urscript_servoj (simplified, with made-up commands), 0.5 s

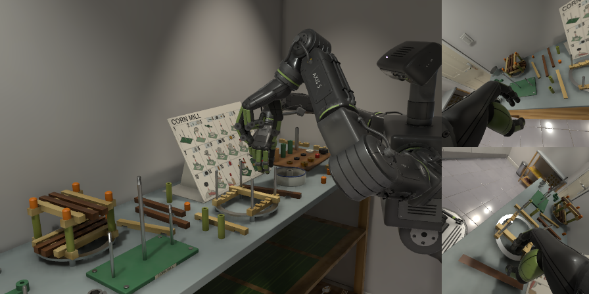R joints 99 46 -84 103 109 -74 -19, 445 -125 109, -4 -13 -99, 23 96 -14, 32, tips 15 23 124, 24 70 126, 7 70 125, -10 40 66, -21 39 59. L joints 125 62 -72 111 93 -109 53, 386 288 308, -1 1 -100, -100 -9 1, 33, tips 15 -23 125, 24 -71 125, 6 -71 125, -10 -40 66, -22 -39 59. Torso joints 260. Base. Camera 199 1220 545, 28 -92 -26, -96 -28 -2
right: servoj([1.7280, 0.8092, -1.4602, 1.7924, 1.8942, -1.2829, -0.3341])
right: rq_move(170)
right: set_thumb([0.015, 0.023, 0.124])
right: set_index([0.024, 0.070, 0.126])
right: set_middle([0.007, 0.070, 0.125])
right: set_ring([-0.010, 0.040, 0.066])
right: set_little([-0.021, 0.039, 0.059])
left: servoj([2.1872, 1.0846, -1.2515, 1.9316, 1.6270, -1.9020, 0.9183])
left: rq_move(169)
left: set_thumb([0.015, -0.023, 0.125])
left: set_index([0.024, -0.071, 0.125])
left: set_middle([0.006, -0.071, 0.125])
left: set_ring([-0.010, -0.040, 0.066])
left: set_little([-0.022, -0.039, 0.059])
set_torso([0.260])
set_base([0.000, 0.000, 0.0000])

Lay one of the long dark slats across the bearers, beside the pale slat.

right: servoj([1.5789, 1.0078, -1.4605, 1.8795, 1.9446, -1.1336, -0.5670])
left: servoj([2.2029, 1.0889, -1.2746, 1.9322, 1.6306, -1.8915, 0.9162])
left: rq_move(167)
left: set_thumb([0.015, -0.022, 0.125])
left: set_little([-0.021, -0.039, 0.059])
